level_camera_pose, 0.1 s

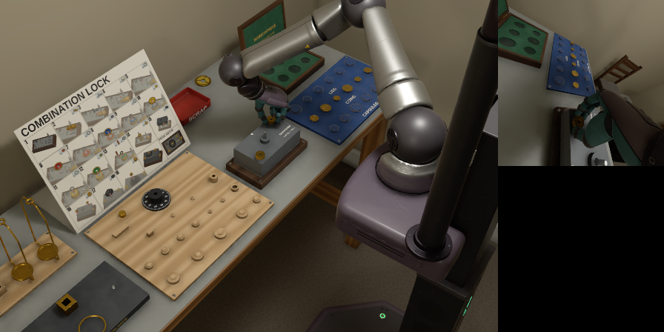R 66 1187 1349, 0 100 0, 92 0 39, 17, tips 14 31 124, 23 63 125, 6 63 125, -10 40 61, -21 39 55. Base. Camera 1272, 0 71 70, 100 0 0
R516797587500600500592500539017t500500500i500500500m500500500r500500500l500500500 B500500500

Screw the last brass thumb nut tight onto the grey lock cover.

R516797587500600500598500482003t503516495i499492498m500492497r500501497l500500499
